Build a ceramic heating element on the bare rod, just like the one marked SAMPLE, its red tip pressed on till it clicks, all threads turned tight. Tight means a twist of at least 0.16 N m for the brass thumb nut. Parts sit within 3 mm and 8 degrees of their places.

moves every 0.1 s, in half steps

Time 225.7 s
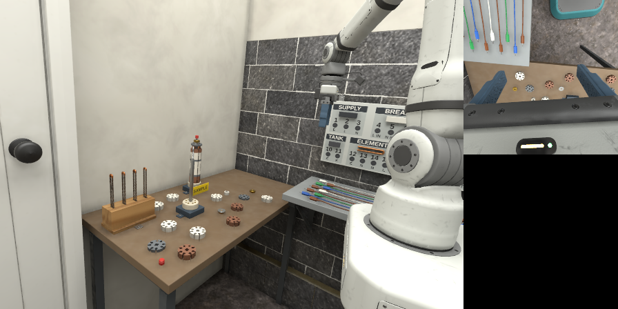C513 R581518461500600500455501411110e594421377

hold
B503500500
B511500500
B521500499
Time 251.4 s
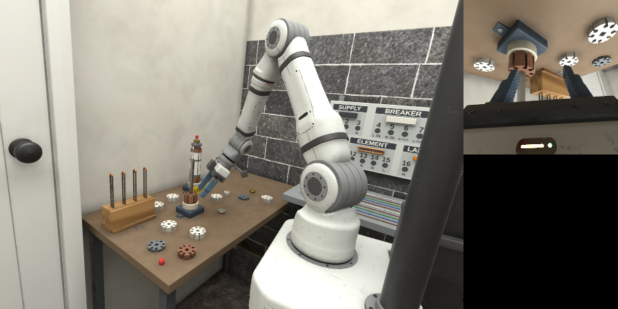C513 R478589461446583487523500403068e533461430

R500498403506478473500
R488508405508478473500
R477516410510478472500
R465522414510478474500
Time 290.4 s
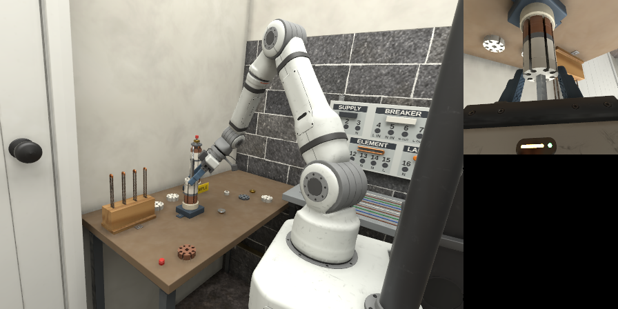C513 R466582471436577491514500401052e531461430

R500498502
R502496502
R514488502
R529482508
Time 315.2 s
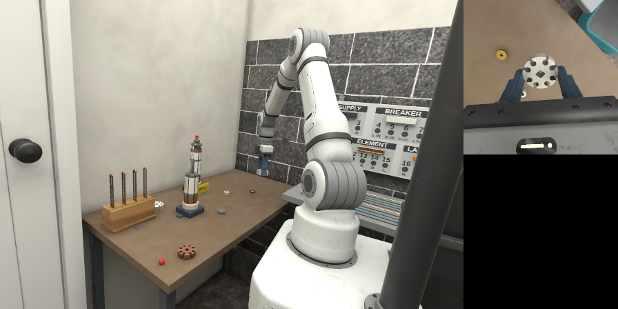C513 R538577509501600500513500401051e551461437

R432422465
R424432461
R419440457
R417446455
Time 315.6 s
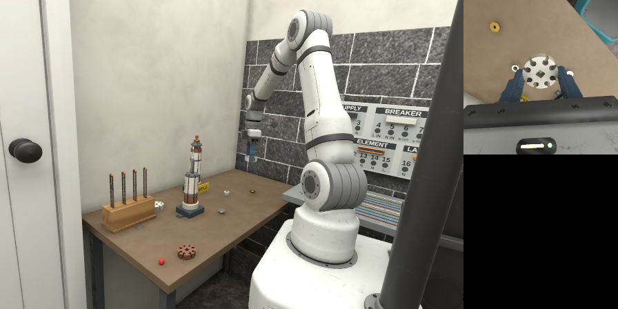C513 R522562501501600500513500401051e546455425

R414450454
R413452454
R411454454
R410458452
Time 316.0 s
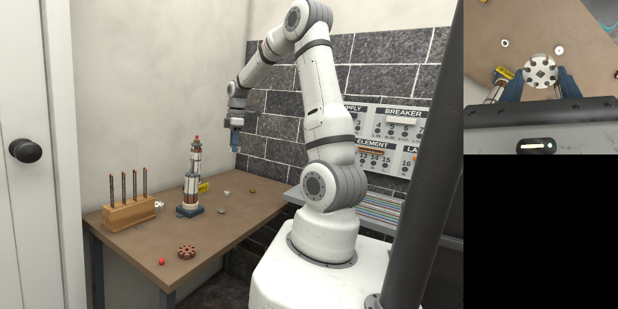C513 R503551491501600500513500401051e542452416

R408462451
R406468451
R406474451
R406480451
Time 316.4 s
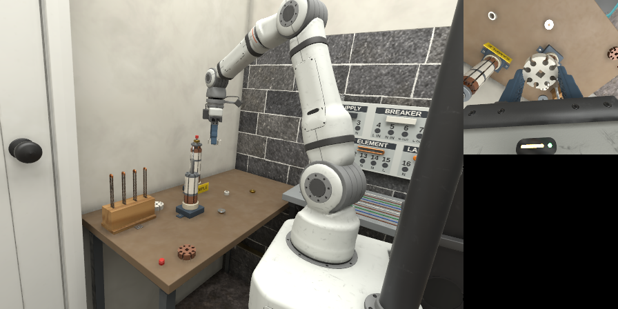C513 R483544480501600501513500401051e536452412

R410486452
R430494464
R454498476
R478498489
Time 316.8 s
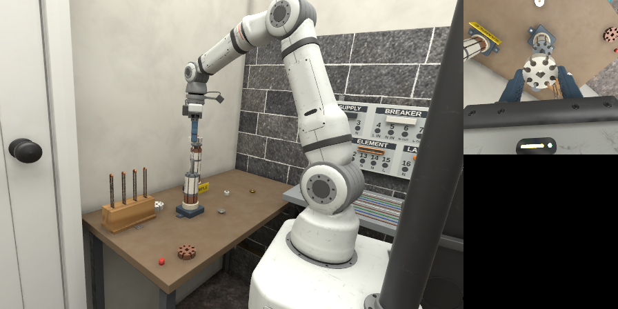C513 R467542472501600500513500401051e530453411

hold
R500500498
hold
R500502500500500500507
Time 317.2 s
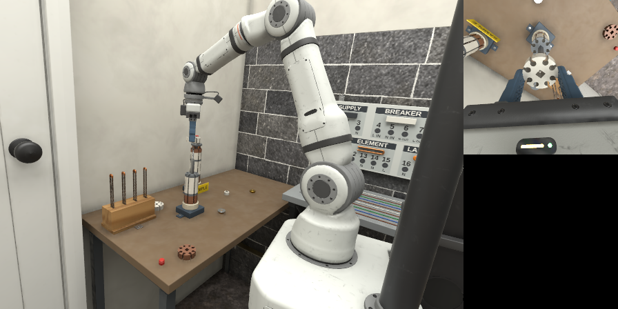C513 R466542471500600500513500401051e530453411

R502510500
R504522499
R502532498
R500538500
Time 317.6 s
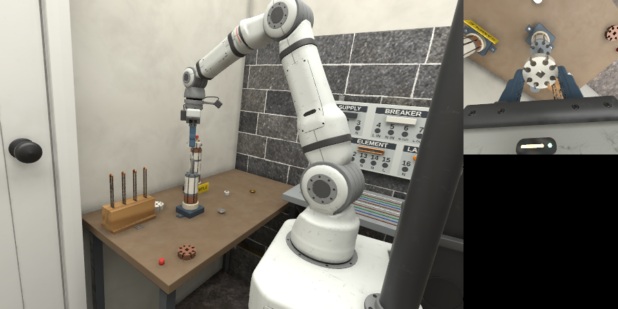C513 R467548471501600500513500401051e529454411

R500550500
R502560500
R502558500
R500546500500500502500
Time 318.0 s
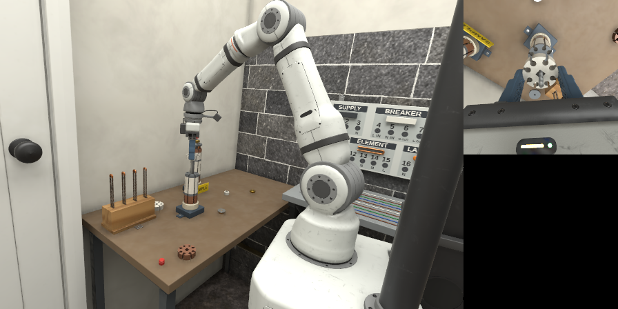C513 R467560471500600500513500401051e526456414

R500538500499500510500
R498532500497500521500
R498522500496500531500
R498514498495500535500
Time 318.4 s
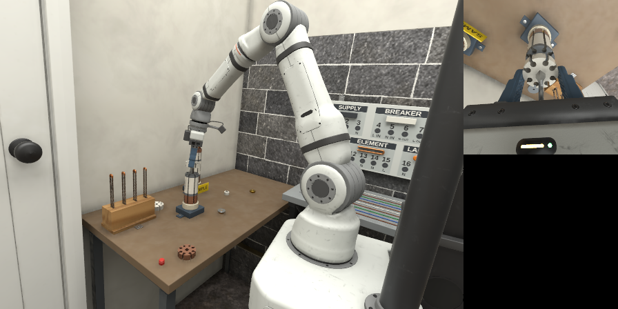C513 R467566471483599498513500401051e528456416

R498512498495500537505
R498516498493500537500
R496514499493500537500
R496514499495500537500
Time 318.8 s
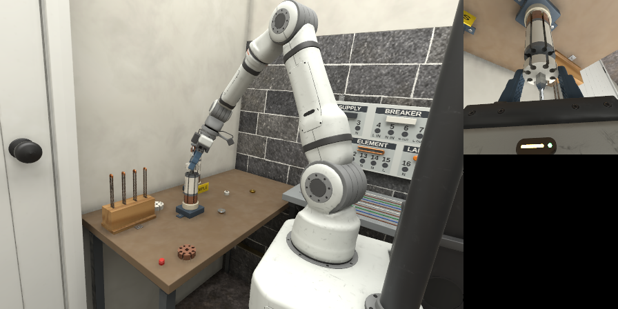C513 R466568471456590494513500401051e533454417

R498514498495500535500
R498510498495500533500
R498508498496500525500
R498512498496500515500
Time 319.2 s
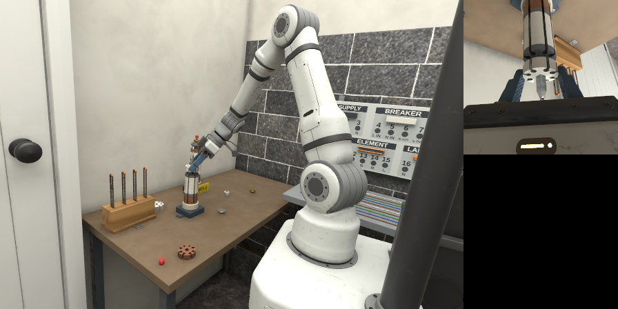C513 R466569471439579492513500401051e536455421

R498514498499500506500
R498510498
R498508500
R498506500498500500500
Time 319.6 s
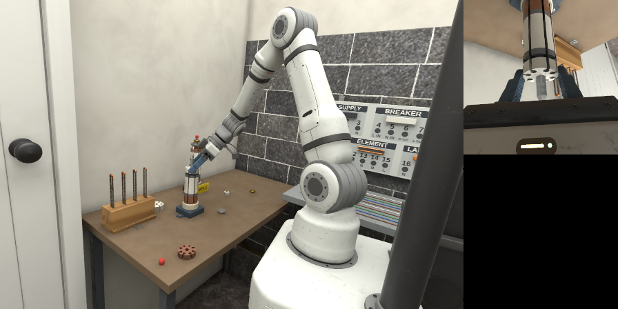C513 R466571471437577492513500401051e536456423

hold
hold
R498502500500500500517
R500502500
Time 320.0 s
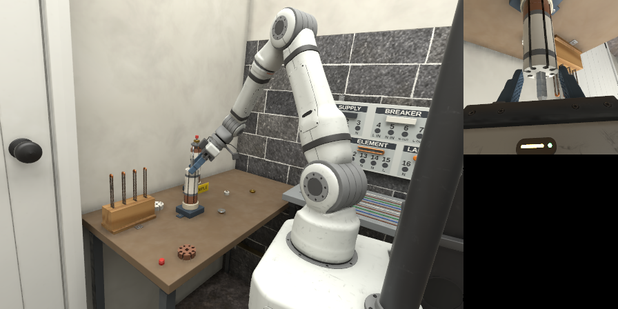C513 R466571471437577492513500401059e535456423

hold
R504496499
R514490500
R521484503
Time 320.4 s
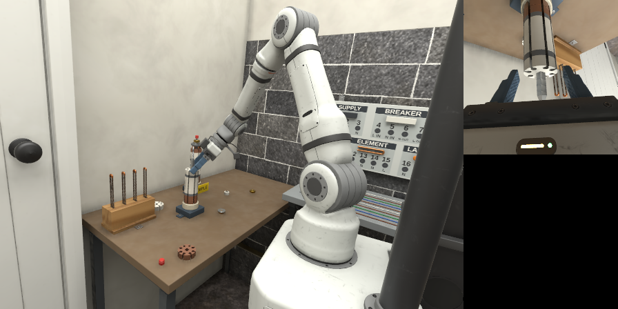C513 R468570471436577491513500401068e536456422

R513468506501498494500
R493456509502494486500
R455460509503490479500
R420474508503490477500
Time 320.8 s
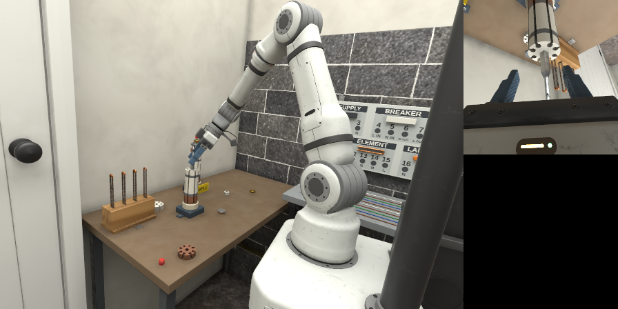C513 R463562473446583490518500402068e537454419

R404488506504490475500
R404498506506490475500
R414526506506490475500
R428556506508488473500
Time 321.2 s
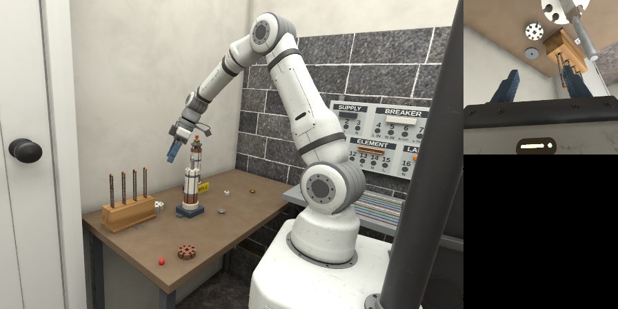C513 R443565474464593490526500403068e522461422

R448582503508488471500
R464594503508488473500
R478600503509490477500
R484602504509490477500
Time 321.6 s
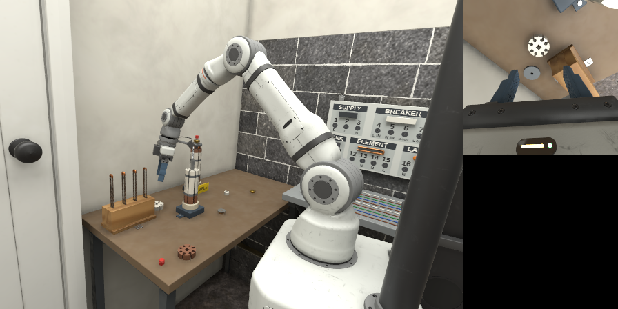C513 R436585475484599494534499406068e506474428

R490600501509490478500
R490596501509492480500
R494572503508494485500
R496546501506496489500
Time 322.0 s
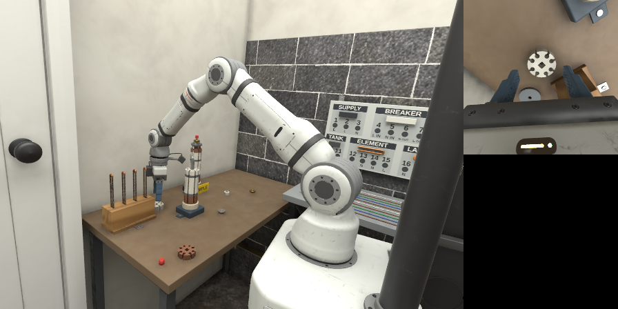C513 R434604476498600499540500408068e495487432

R498522500
R500506500
R502500500500498500500
hold
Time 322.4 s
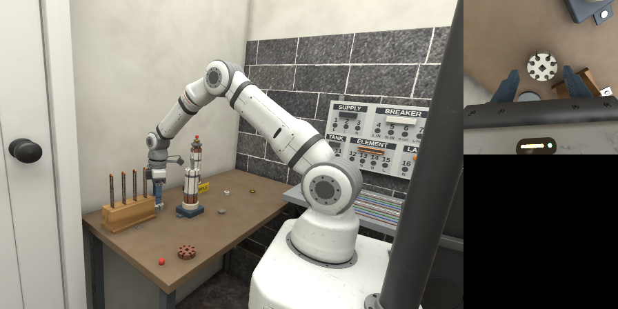C513 R434605476500600500541500409068e493489432

R500498500500500500500
R500500500
R497510496500498500500
R495522493
R495528495500498500500
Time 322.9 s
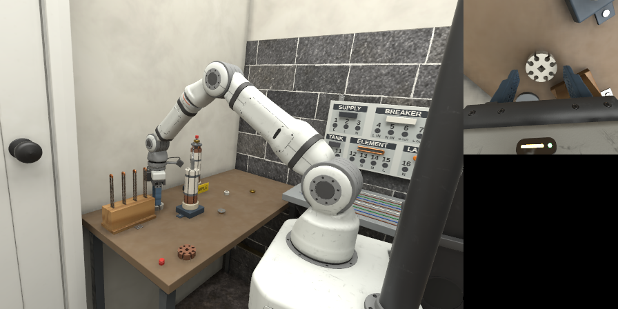C513 R433608475500600500541500409068e492491432

R498526498500498500500
R500520500
R500514500
R500506500
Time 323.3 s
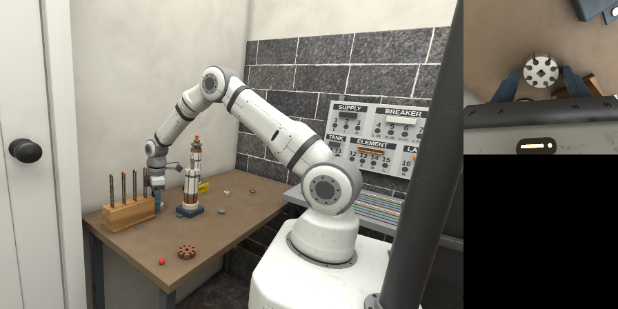C513 R433612475500600500542500409068e490493433

hold
hold
R500500500500500500475
hold
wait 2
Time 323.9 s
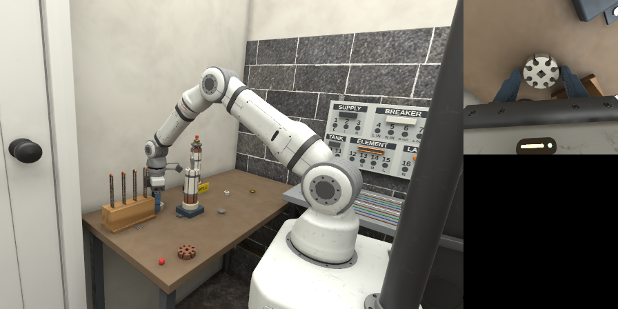C513 R433613475500600500542500409058e490494433

hold
hold
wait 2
R500498498500500500490
hold
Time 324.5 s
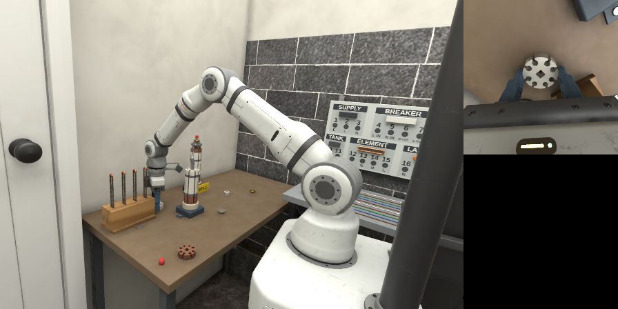C513 R433613475500600500542500409051e490494433

hold
R502500502
hold
R500500500
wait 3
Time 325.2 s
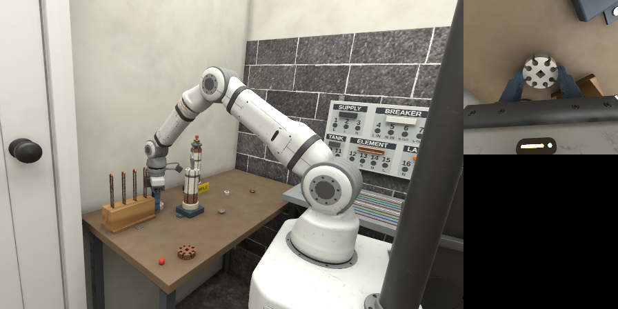C513 R433613475500600500542500409051e490494433

R500480500
R502456500
R506424499
R508402499
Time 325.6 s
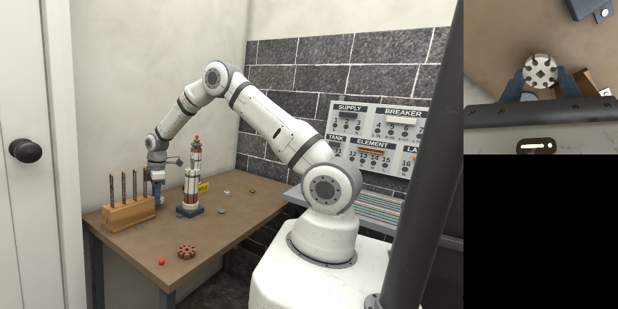C513 R433604475500600500542500409051e493488431

R512390498
R516390498
R520390499500502500500
R524392499500504500500
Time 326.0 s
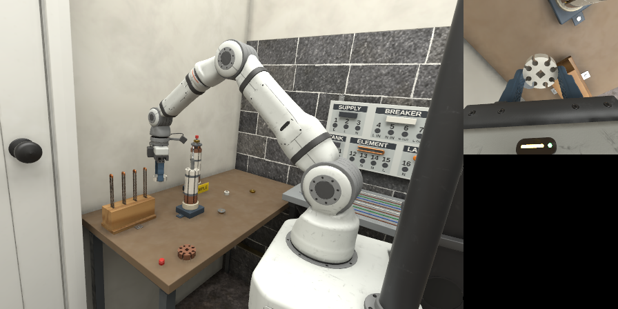C513 R437580474500600500541500409051e502475426

R530392498498504500500
R536394497498504498500
R540396496500506498500
R544398496500506500500
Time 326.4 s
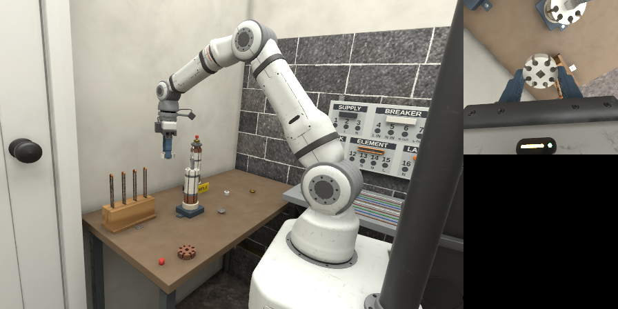C513 R444557474500600500538500407051e512465420

R552400495500508500500
R562410495500510498500
R574440491500510498500
R581474490500512500500
